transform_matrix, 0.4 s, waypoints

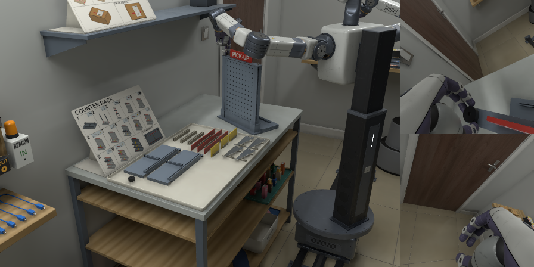R 361 -422 395, 2 4 -100, 100 -4 2, 17, tips 15 31 125, 24 63 125, 6 63 126, -10 40 66, -22 39 59. L 449 463 368, -1 0 -100, -66 75 0, 24, tips 14 -26 124, 24 -66 126, 6 -64 125, -10 -43 56, -22 -42 51. Base. Camera -1198 1650 791, 78 -48 -40, -53 -85 -2
right matrix: 0.035 0.999 0.019 0.361 0.999 -0.036 0.036 -0.422 0.036 0.018 -0.999 0.395; gripper: 0.017; thumb: 0.015 0.031 0.125; index: 0.024 0.063 0.125; middle: 0.006 0.063 0.126; ring: -0.010 0.040 0.066; little: -0.022 0.039 0.059
left matrix: -0.752 -0.659 -0.006 0.449 -0.659 0.752 0.000 0.463 0.004 0.003 -1.000 0.368; gripper: 0.024; thumb: 0.014 -0.026 0.124; index: 0.024 -0.066 0.126; middle: 0.006 -0.064 0.125; ring: -0.010 -0.043 0.056; little: -0.022 -0.042 0.051
base: 0.000 0.000 0.000

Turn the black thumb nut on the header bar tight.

right matrix: 0.035 0.999 0.019 0.361 0.999 -0.036 0.035 -0.421 0.036 0.018 -0.999 0.396; thumb: 0.015 0.030 0.124; index: 0.024 0.062 0.125; ring: -0.010 0.040 0.065; little: -0.021 0.039 0.059
left matrix: -0.054 -0.999 -0.008 0.450 -0.999 0.054 0.001 0.462 -0.001 0.008 -1.000 0.368; gripper: 0.031; thumb: 0.015 -0.024 0.124; index: 0.024 -0.069 0.125; middle: 0.006 -0.069 0.125; ring: -0.010 -0.041 0.063; little: -0.021 -0.039 0.057
